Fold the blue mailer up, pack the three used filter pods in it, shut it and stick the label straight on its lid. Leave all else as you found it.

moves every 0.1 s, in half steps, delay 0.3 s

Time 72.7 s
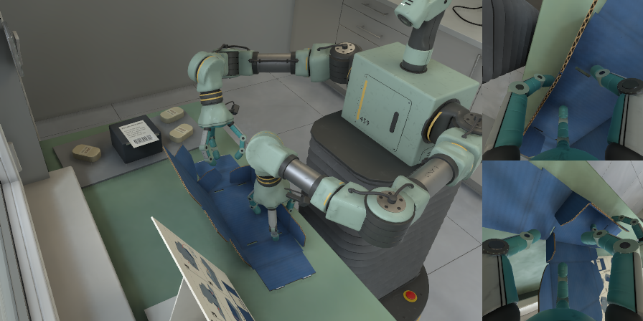C539 R493683483520589458538453420069t500453645i535520642m465520642e492657572 L528701446519598510493511401073t500556647i520489647m452474647e573647398

Rt500493502
Rt500493501
Rt500492501
Rt500492500
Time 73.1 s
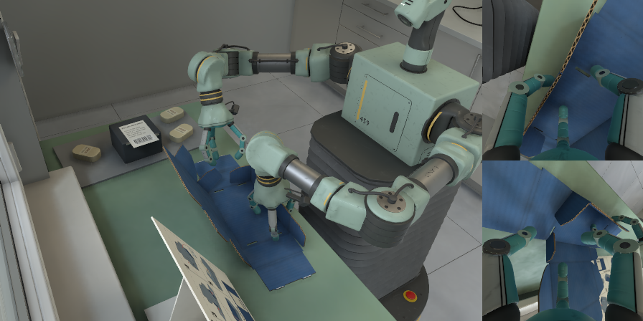C539 R493683483520589458538453420075t500444648i535520642m465520642e492657572 L528701446519598510493511401073t500556647i520489647m452474647e573647398

Rt500492500
Rt500492500
Rt500493500
Rt500492499
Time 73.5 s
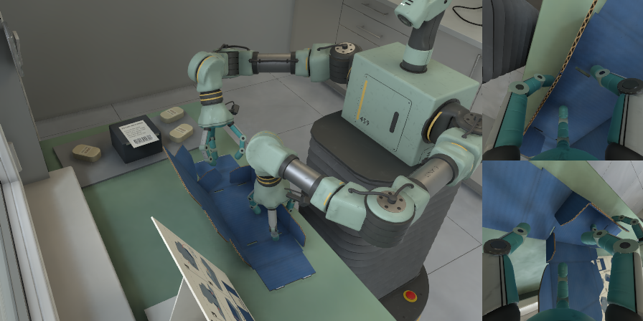C539 R493683483520589458538453420081t500435649i535520642m465520642e492657572 L528701446519598510493511401073t500556647i520489647m452474647e573647398

R499500498t500491498
R486508494499502498500t500491498
R471518488499504498500t500492498
R462528484501506497500t500494498
